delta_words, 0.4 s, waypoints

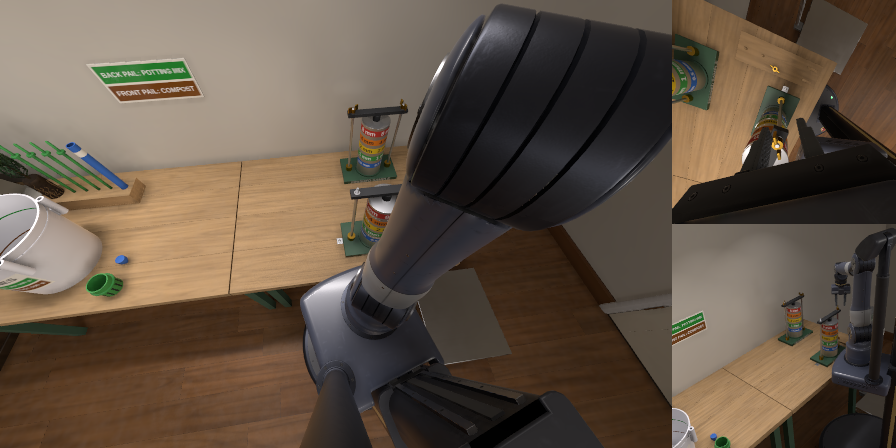R 254 438 384, 0 100 0, 72 0 -69, 37. Base. Head -23 61. Camera 1555, 0 87 49, 100 0 0

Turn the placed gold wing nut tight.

R right 1 near 33 ccw 16 close 1 B500500500
